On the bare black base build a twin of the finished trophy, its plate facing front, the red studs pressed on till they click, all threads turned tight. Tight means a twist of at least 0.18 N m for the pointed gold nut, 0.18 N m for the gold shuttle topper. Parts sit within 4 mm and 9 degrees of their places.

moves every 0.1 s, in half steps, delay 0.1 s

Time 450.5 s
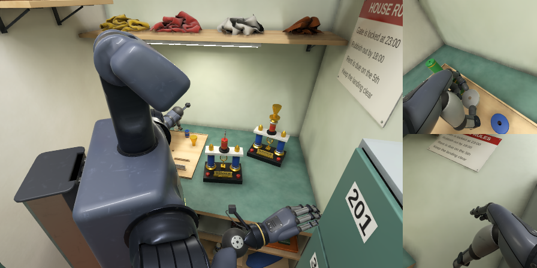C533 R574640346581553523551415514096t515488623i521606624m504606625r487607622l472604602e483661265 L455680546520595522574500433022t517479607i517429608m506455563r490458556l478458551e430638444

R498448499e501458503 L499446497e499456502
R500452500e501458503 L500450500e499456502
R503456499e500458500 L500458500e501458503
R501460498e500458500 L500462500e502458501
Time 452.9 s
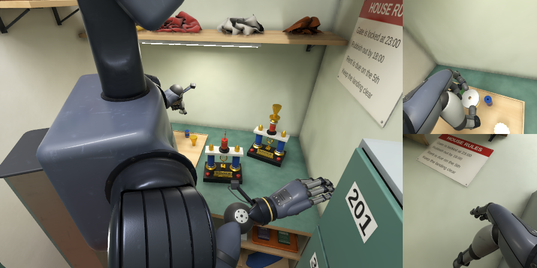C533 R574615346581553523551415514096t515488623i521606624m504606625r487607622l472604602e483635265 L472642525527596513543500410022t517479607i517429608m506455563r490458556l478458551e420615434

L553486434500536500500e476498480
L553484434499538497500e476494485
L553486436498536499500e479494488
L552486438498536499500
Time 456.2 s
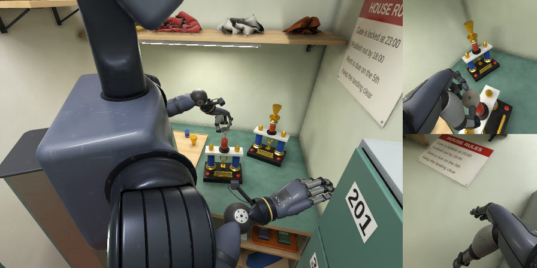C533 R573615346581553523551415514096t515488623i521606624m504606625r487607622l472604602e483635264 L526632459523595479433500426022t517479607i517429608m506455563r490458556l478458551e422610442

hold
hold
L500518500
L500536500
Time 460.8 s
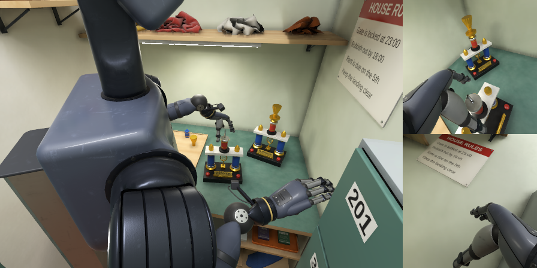C533 R574615346581553523551415514096t515488623i521606624m504606625r487607622l472604602e483635264 L526638459523595479433500426096t515512623i523399626m506394625r490460566l478461559e421612439

Lm500499500
hold
hold
hold
L488478501t500492501i500505499m500509500
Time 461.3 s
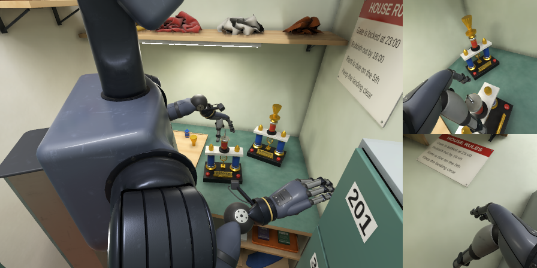C533 R574615346581553523551415514096t515488623i521606624m504606625r487607622l472604602e483635264 L526638459523595479433500426096t515512623i523399626m506394625r490460566l478461559e421612439

L473460506501498503500t500489501i500509499m500512500
L441476513503498503500t500487501i500510500m500512500
L413502518503498503500t500488500m500512500
L399518521504496506500t500495500m500503500
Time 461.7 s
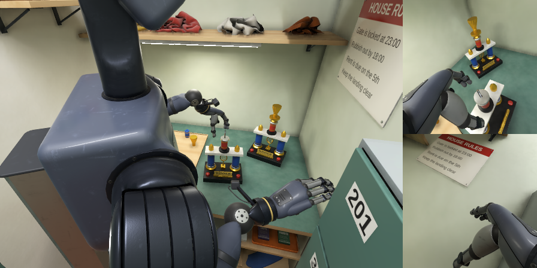C533 R574615346581554523552416514096t515488623i521606624m504606625r487607622l472604602e483635264 L515633461521596481434499425073t515497624i523409626m506409625r490460566l478461559e412608435

L395524523504496506500t500497500i500502500m500502500
L398526522504496506500t500498500i500503499m500503500
L398528522504496506500
L398526522506496507500t500498500i500499500m500501500e447482426
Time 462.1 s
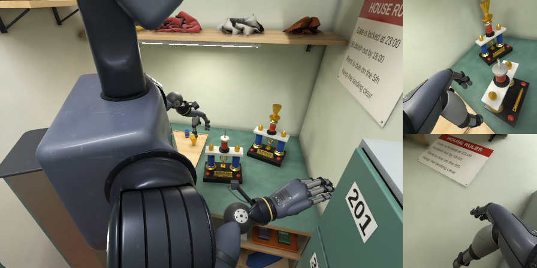C533 R574615346581553523551415514096t515488623i521606624m504606625r487607622l472604602e483635264 L492639466518597484437499423066t515494624i523412625m506413625r490460566l478461559e396604421

L397526524506496507500t500499500i500501500m501500500e468508414
L398526522504496506500e484520412
L396528522504496506500e493518418
L398528522504496506500e499516428
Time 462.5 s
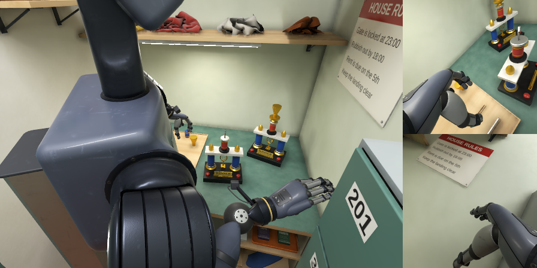C533 R574615346581553523551415514096t515488623i521606624m504606625r487607622l472604602e483635264 L469644472514598488439499421065t515493624i523413625m507413625r490460566l478461559e391606402

L398528522504496506500e503512440
L398526522504496506500e491496457
L398526522506496507500
L398526522506496507500
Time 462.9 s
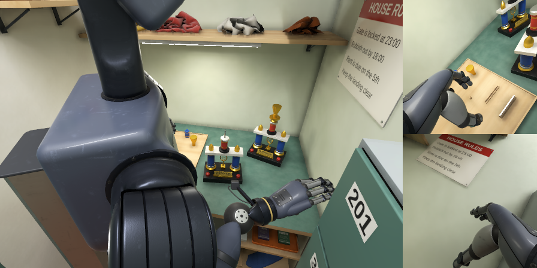C533 R574615346581554523552416514096t515488623i521606624m504606625r487607622l472604602e483636265 L447650477510599492442499419065t515493624i523413625m507413625r490460566l478461559e390605392

L396528522504496506500
L397526524504496506500
L397526524504496506500
L398526522506496507500
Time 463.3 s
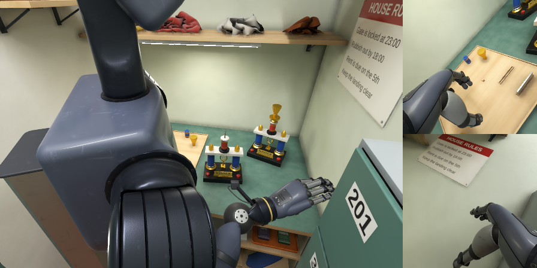C533 R574615346581553523551415514096t515488623i521606624m504606625r487607622l472604602e483636265 L424656482506600495444499417065t515493624i523413625m507413625r490460566l478461559e387601389

L398528522506496507500
L401532521504496506500
L405540521504496506500
L422558518
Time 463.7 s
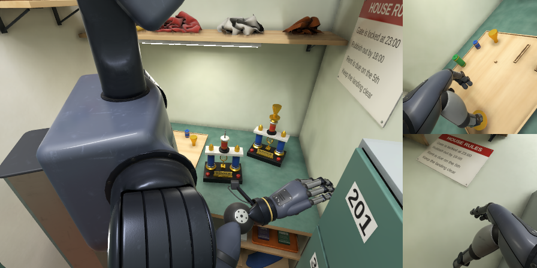C533 R574615346581553523551415514096t515488623i521606624m504606625r487607622l472604602e483636265 L402663486502600498446500416065t515493624i523413625m507413625r490460566l478461559e386601391

L443574514503498503500
L468566508503498503500
L488548503
L497528501
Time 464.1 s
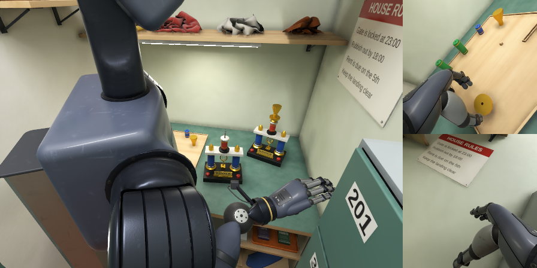C533 R574615346581553523551416514096t515488623i521606624m504606625r487607622l472604602e483636265 L394677489501600500447500415065t515493624i523413625m507413625r490460566l478461559e390606395

L499514497
L501506498
hold
L500500500
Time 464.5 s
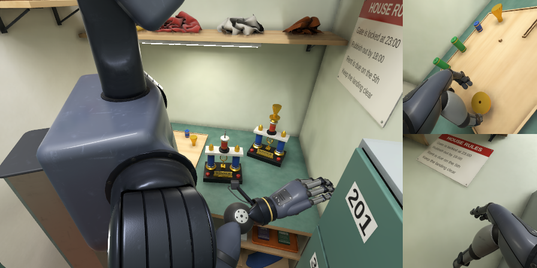C533 R574615346581553523551415514096t515488623i521606624m504606625r487607622l472604602e483636265 L394679489500600500447500415065t515493624i523413625m507413625r490460566l478461559e391607396

hold
L498502499
L500518500
L500536500
L500542500
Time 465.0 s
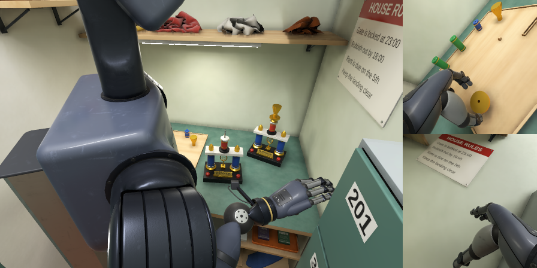C533 R574615346581553523552415514096t515488623i521606624m504606625r487607622l472604602e483636265 L394683488500600500447500415065t515493624i523413625m507413625r490460566l478461559e393609397

L500538500
L502528501
L500520500
L500510500
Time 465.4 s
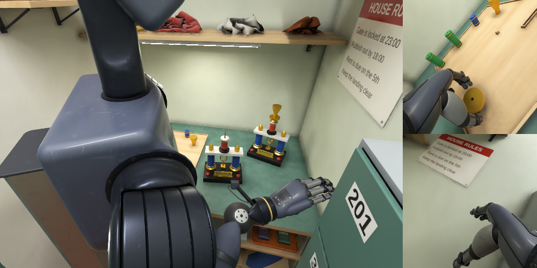C533 R574615346581553523552415514096t515488623i521606624m504606625r487607622l472604602e483636265 L394690489500600500447500415065t515493624i523413625m507413625r490460566l478461559e395611399

L500504500
hold
hold
Lt500496500i500505500m500504500
Lt500495500i500506500m500505500
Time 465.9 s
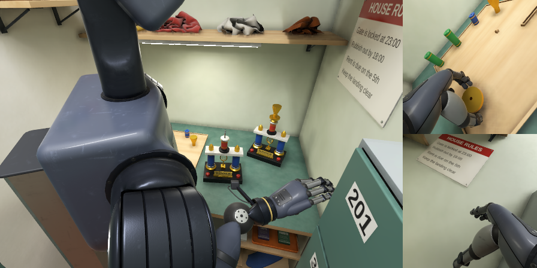C533 R574615346581553523551415514096t515488623i521606624m504606625r487607622l472604602e483636265 L394690489500600500447500415064t515493624i523413625m507413625r490460566l478461559e396612399

Lt500495500i500506500m500505500
Lt500496500i500505500m500505500
Lt500496500i500505500m500505500
Lt500496500i500505500m500505500
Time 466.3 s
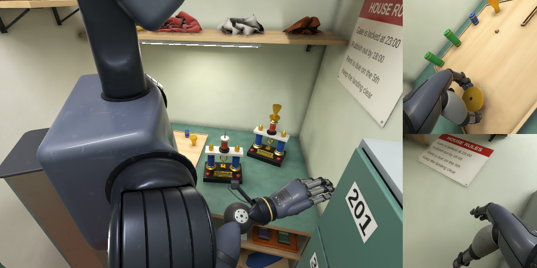C533 R574615346581553523551415514096t515488623i521606624m504606625r487607622l472604602e483636265 L394690489500600500447500415051t515487624i523421625m507420625r490460566l478461559e396612399

Lt500501500i500505500m499500500
Lt500497500i500501500m500501500
Lt500489499i500502500m500504499r500500498l500500499
Lt501482497i500505499m500508498r500500497l501500497
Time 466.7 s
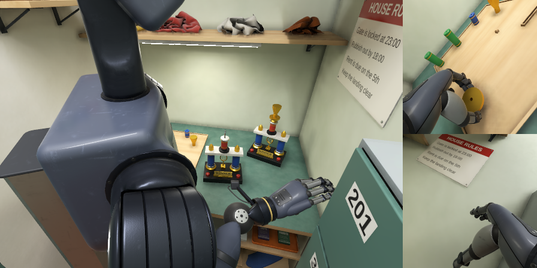C533 R574615346581553523551415514096t515488623i521606624m504606625r487607622l472604602e483636265 L394690489500600500447500415049t515486624i523423625m507421625r490460565l478461559e396612399

L500498500t501482497i499507499m500509498
L500492500t501482498i499510499m500511498r500500497l501499497
L500484500r500500497
L500470500r500500497l500500498
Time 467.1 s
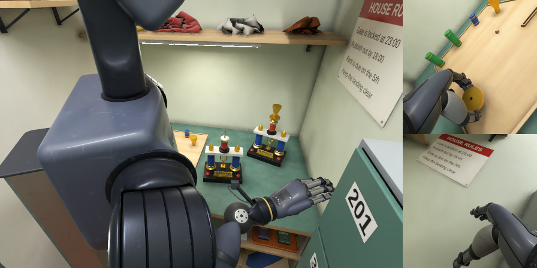C533 R574615346581553523551415514096t515488623i521606624m504606625r487607622l472604602e483636265 L393689489500600500447500415047t515485625i524424626m507422625r490460561l479460555e395611399

L501460498t501482497m499509498r500500497l500500498
L501460498
L500466500t502481497m500509498r500499497l500499498
L500476500
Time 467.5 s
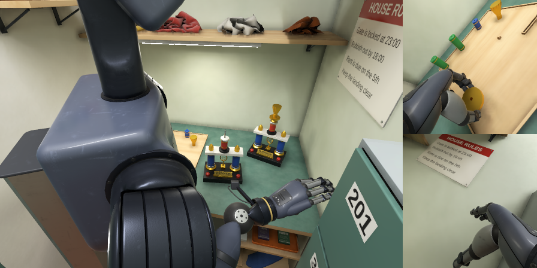C533 R574615346581553523551415514096t515488623i521606624m504606625r487607622l472604602e483636265 L393680488500600500447500415047t515485625i524424626m506423625r491460558l479460553e392608396

L500488500
L500496500r499499499l500499499
hold
hold
L507474499r500498499
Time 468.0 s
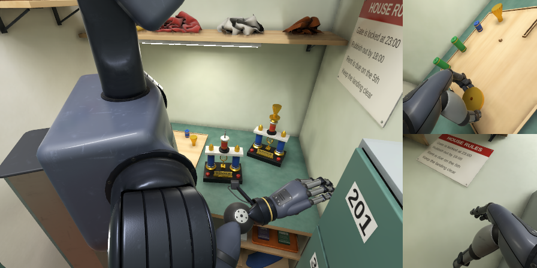C533 R574615346581553523551415514096t515488623i521606624m504606625r487607622l472604602e483636265 L394679489500600500447500415047t515485625i524424626m506423625r490458556l478458551e391607396

L519450497500502500500
L548442491500506500500
L579448485500510500500
L598454482500512500500
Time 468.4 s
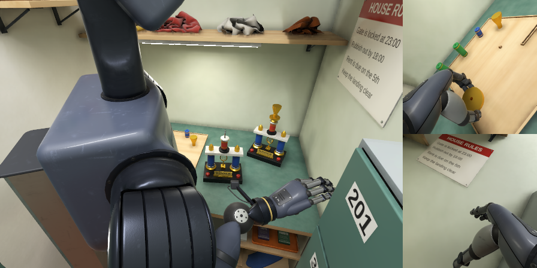C533 R573615346581553523551415514096t515488623i521606624m504606625r487607622l472604602e483636265 L401669487500600500445500417047t515485625i524424626m506423625r490457556l478458551e388603391

L602458482498512499500
L602460482499512497500
L601460484499512497500
L602462482498512499500e506508511
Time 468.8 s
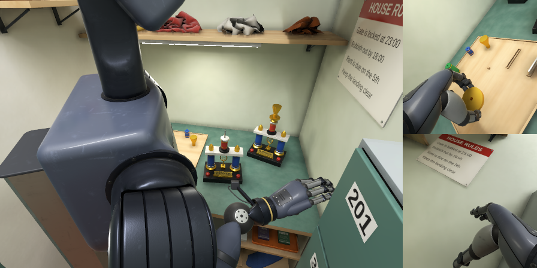C533 R574615346581553523551415514096t515488623i521606624m504606625r487607622l472604602e483636265 L423660483500600500438500422047t515485625i524424626m506423625r490457556l478458551e387602390

L604460483500512500500e513516515
L604460483501512498500e528534517
L602460482499512497500e531538523
L602460482498512499500e526526536
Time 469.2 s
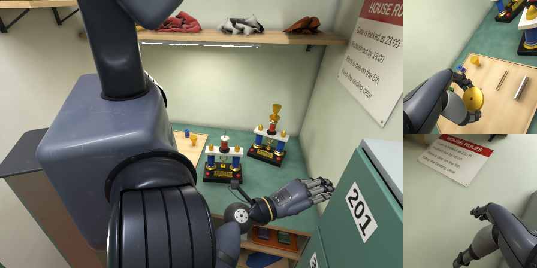C533 R574615346581553523551415514096t515488623i521606624m504606625r487607622l472604602e483635265 L445651480501600500431500428047t515485625i524424626m506423625r490457556l478458551e392608394

L601460484500512500500e520516548
L601460484500512500500e521516555
L602460482499514497500
L602460482499514497500
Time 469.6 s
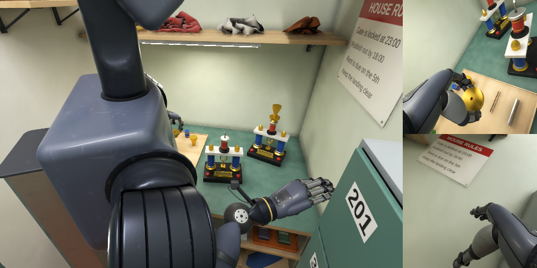C533 R573615346581553523551415514096t515488623i521606624m504606625r487607622l472604602e483636265 L468643476500600499425500434047t515485625i524424626m506423625r490457556l478458551e397611406

R500500500 L602460482498512499500
L602460482500512500500
L602460482500512500500
L602460482500512500500
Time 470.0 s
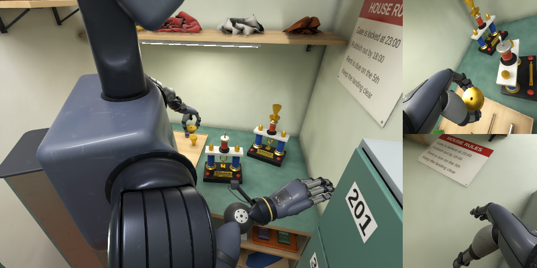C533 R573615346581553523551415514096t515488623i521606624m504606625r487607622l472604602e483635265 L490634472501600499419500442047t515485625i524424626m506423625r490457556l478458551e407613423

L602460482499512497500
L600462483499512497500
L592464484500510500500
L574470487500508500500
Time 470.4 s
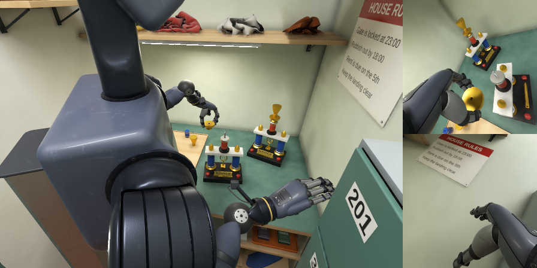C533 R573615346581553523551415514096t515488623i521606624m504606625r487607622l472604602e483635265 L512626468501600499414500449047t515485625i524424626m506423625r490457556l478458551e422610441

L550480492499506497500
L527488494499504497500
L512492497
hold
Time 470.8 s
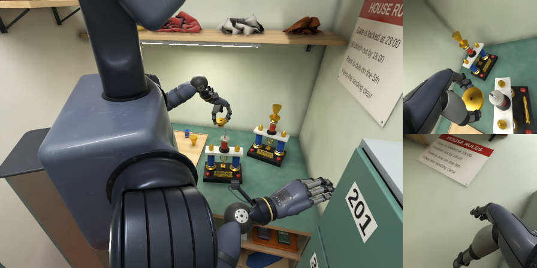C533 R574615346581554523552416514096t515488623i521606624m504606625r487607622l472604602e483635265 L522622467501600498412500453047t515485625i524424626m506423625r490457556l478458551e428608447

hold
hold
L507504484
L516506470
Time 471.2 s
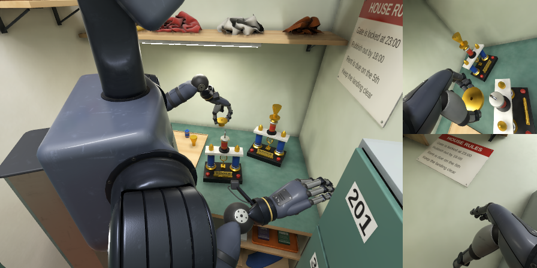C533 R573615346581553523551415514096t515488623i521606624m504606625r487607622l472604602e483635265 L523622465501600498412500453047t515485625i524424626m506423625r490457556l478458551e429609447

L518506464
L516508468
L511512481
L505512494
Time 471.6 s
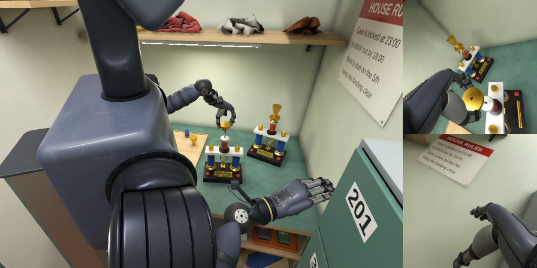C533 R574615346581553523552416514096t515488623i521606624m504606625r487607622l472604602e483635265 L526624459501600499412500453047t515485625i524424626m506423625r490457556l478458551e431610446

L501512498
L498510499
L500506500
hold
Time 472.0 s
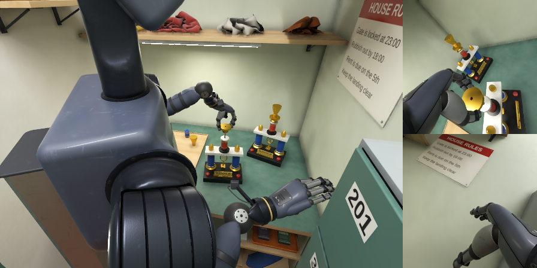C533 R573615346581553523551415514096t515488623i521606624m504606625r487607622l472604602e483635265 L526626459501600498412500453047t515485625i524424626m506423625r490457556l478458551e430611445

hold
hold
L498520499
L498536499
L498536499
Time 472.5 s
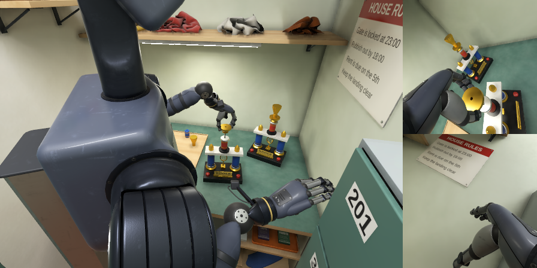C533 R574615346581553523552415514096t515488623i521606624m504606625r487607622l472604602e483636265 L526629459501600498412500453047t515485625i524424626m506423625r490457556l478458551e429612444

L500524500
L500520500
L500516500
L500510500
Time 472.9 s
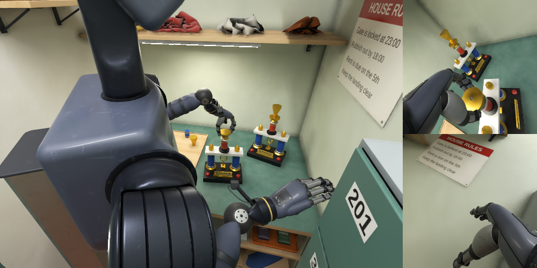C533 R574615346581553523552416514096t515488623i521606624m504606625r487607622l472604602e483635265 L526635459501600498412500453047t515485625i524424626m506423625r490457556l478458551e428613442

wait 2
Lt501491499i499505499m500504499
Lt500501500i500501500m500501500
Lt500501500i500498500m500499500
Lt500502500i500497500m500497500
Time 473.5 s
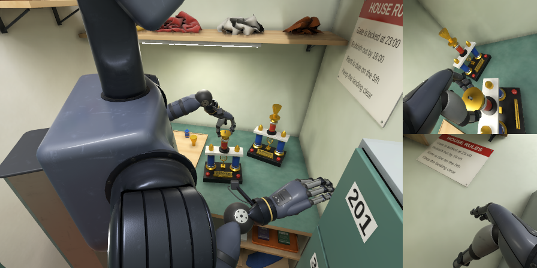C533 R573615346581553523551415514096t515488623i521606624m504606625r487607622l472604602e483635265 L526635459501600498412500453050t515487625i524423626m506421626r490457556l478458551e428613442

Lt500503500i500496500m500496500
Lt500507500i500492500m500492500r500501502l500501501
Lt500505500i500492500m500494500r500504503l500502504
Li500495500r500501505l500501503
Lr500501504l501501505
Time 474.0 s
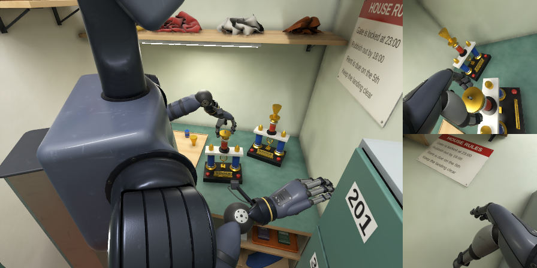C533 R574615346581553523552415514096t515488623i521606624m504606625r487607622l472604602e483635265 L526635459501600498412500453064t515493625i524414626m506414626r490460558l478460554e428613441

hold
L500498500r500500502l501501504
Lr500500502l500500502
Lr500500502l500500502
L501498498r500500502
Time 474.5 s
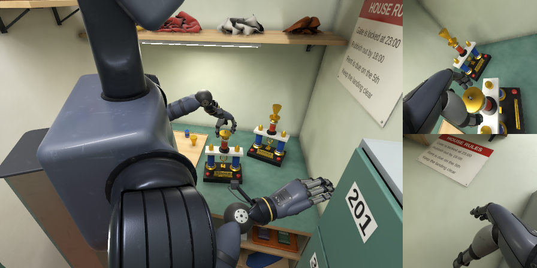C533 R574615346581553523551415514096t515488623i521606624m504606625r487607622l472604602e483635265 L526635459501600498412500453065t515493625i524413626m506414626r490460564l479461559e428613442

Lr500500502
L500498500r500500502
L499486502
L496462505
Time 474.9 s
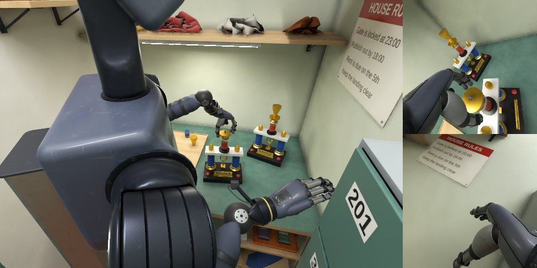C533 R574615346581553523551415514096t515488623i521606624m504606625r487607622l472604602e483635265 L526634459502600498412501453065t515493625i524413626m506414626r490460566l479461560e428613442

L483454523500490500500
L465466550500478500500
L450496568499470502500
L444528576499468502500
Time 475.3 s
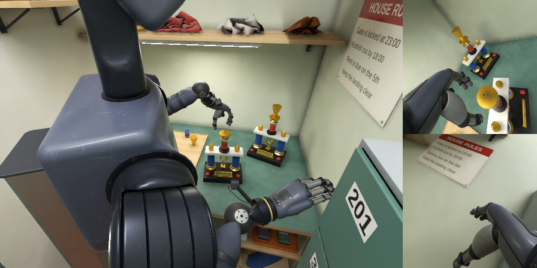C533 R574615346581553523552416514096t515488623i521606624m504606625r487607622l472604602e483635265 L519628468502600498419500441065t515493625i524413626m506414626r490460566l479461560e426611443

L443548578502468501500
L444556576502466501500
L447556575501466503500
L446556577501468503500
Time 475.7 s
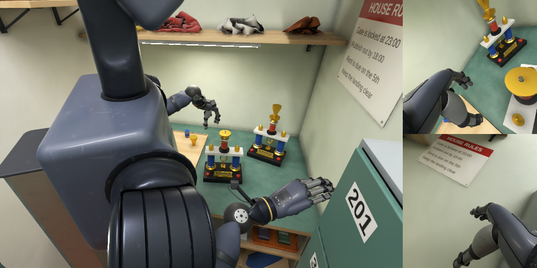C533 R573615346581553523551415514096t515488623i521606624m504606625r487607622l472604602e483635264 L507639485501600498437500423065t515493625i524413626m506414626r490460566l479461560e421614436

L446556577502468501500
L444556576502466501500
L444556576502466501500
L446554577502466501500
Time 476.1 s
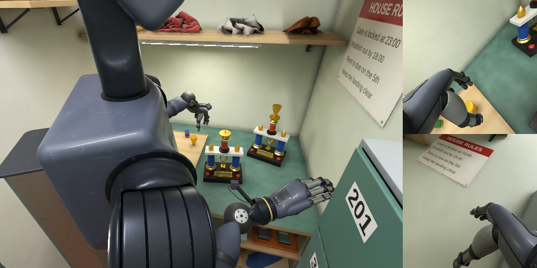C533 R573615346581553523551415514096t515488623i521606624m504606625r487607622l472604602e483635264 L495651502501600499458499409065t515493625i524413626m506414626r490460566l479461560e421617432

L450558574502468501500
L455562567502472501500
L465560550504478502500
L481550527504488502500
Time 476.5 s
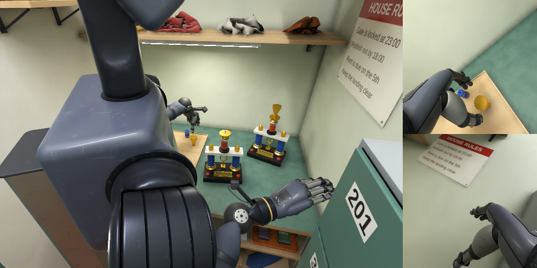C533 R573615346581553523552416514096t515488623i521606624m504606625r487607622l472604602e483635264 L485664516500600499477499403065t515493625i524413626m506413626r490460566l479461560e425619432

L496536509502496501500
L502520501
L500508500
hold
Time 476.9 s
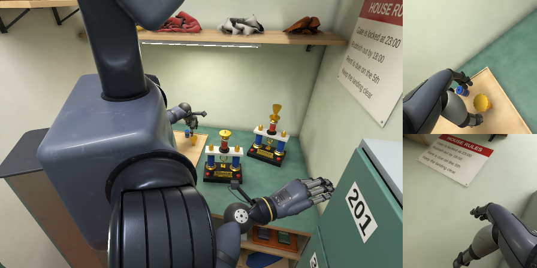C533 R574615346581553523552416514096t515488623i521606624m504606625r487607622l472604602e483635265 L484669517500600500479500402065t515493625i524413626m506413626r490460566l479461560e427620431

hold
L500500500
hold
L501510498t500496500i500504500m500505500
L500530500
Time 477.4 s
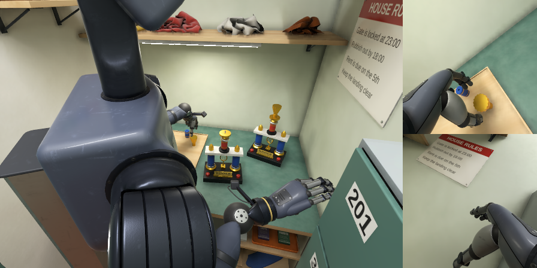C533 R573615346581553523551415514096t515488623i521606624m504606625r487607622l472604602e483635265 L484670517500600500479500402063t515493625i524414626m506415626r490460566l479461560e427621431

L500542500t500496500i500504500
L500540500t500499500i500501500
L501532498t500493499i500503499m500504499r500500499l500500499
L501524498t500499500i500501500m500501500r500501500
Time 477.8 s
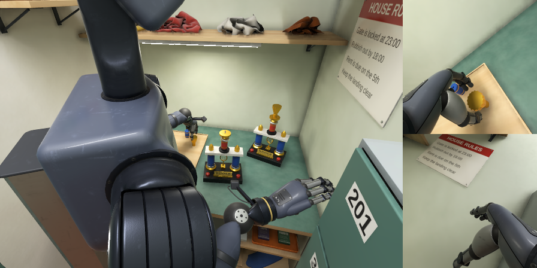C533 R574615346581553523552416514096t515488623i521606624m504606625r487607622l472604602e483635265 L484679517500600500479500402054t515488625i524419625m506419625r490460566l479461560e429622430

L500516500m500499500r500500501l501500500
Lr500500501
L500502500
hold
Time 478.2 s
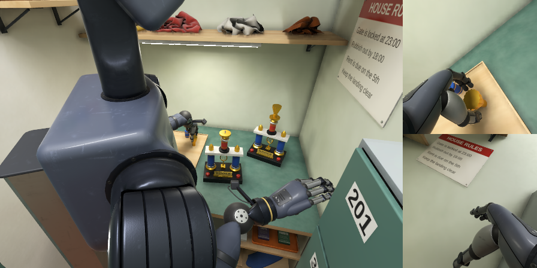C533 R573615346581553523551415514096t515488623i521606624m504606625r487607622l472604602e483635265 L484681517500600500479500402054t515488625i524419626m506418625r490460566l479461560e430623430

hold
Lt500495500i500505500m500505500
hold
Lt500495500i500505500m500505500
Lt500496500i500506500m500505500
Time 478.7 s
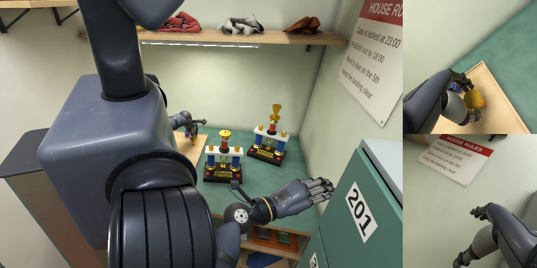C533 R574615346581553523551415514096t515488623i521606624m504606625r487607622l472604602e483635265 L484681517500600500479500402045t515484625i524424626m506423625r490460566l479461560e430623430

Lt500496500i500506500m500505500
Lt499496500i500506500m500505500
Lt500499500i500502500m500501500
Lt501491498i499504499m500503499r500500499l500500499
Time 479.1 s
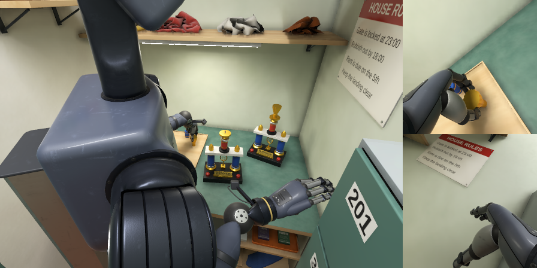C533 R573615346581553523551415514096t515488623i521606624m504606625r487607622l472604602e483635265 L484681517500600500479500402040t515483625i524428626m506427626r490460566l479461560e430623430

Lt502482496i499508498m500507498r500500497l500500497
Lt502477494i499511497m500510497
L500496500i499512497r500500497l500500497
L501488498t501478495i498513497m500511496r500500497
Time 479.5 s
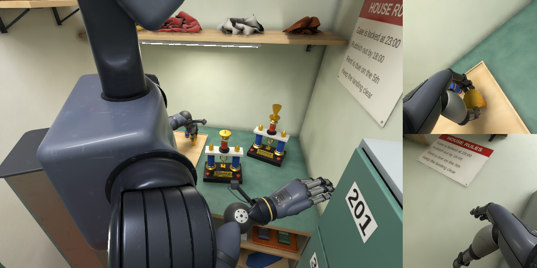C533 R573615346581553523551415514096t515488623i521606624m504606625r487607622l472604602e483635265 L484681517500600500479500402037t515480624i524428626m506428625r490460563l479461556e430623430

L500476500r500500497l501499498
L500464500t502478495r500500497l501499498
L500458500
L500460500r500500497l500500498
